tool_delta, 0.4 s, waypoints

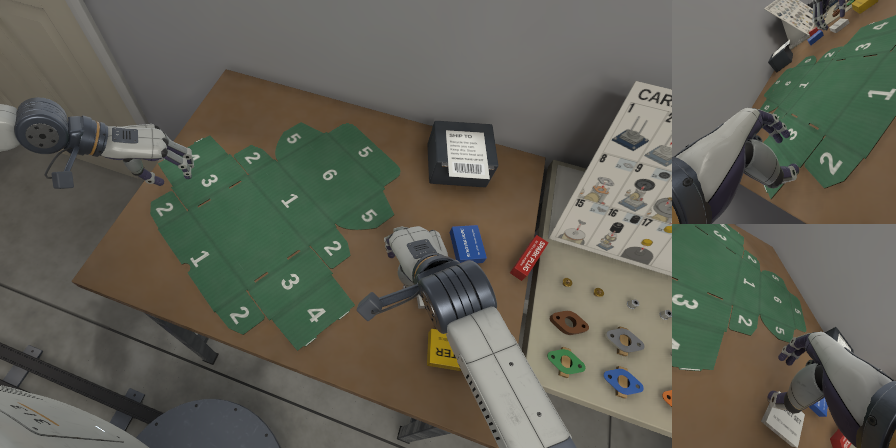R 122 657 284, 6 99 9, -23 -8 97, 51, tips 15 13 124, 24 79 125, 6 79 125, -10 40 66, -22 39 59. L -313 672 486, 23 97 6, -94 24 -25, 43, tips 15 -18 124, 24 -76 125, 6 -76 125, -10 -40 67, -22 -39 60. Camera 1513, 1 87 49, 100 -1 0

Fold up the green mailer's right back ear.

R584551491485512469485t501512499i500493500m500492499r500501498l501500498 L500500500500500499501t500500500i500500500m500500500l501500500
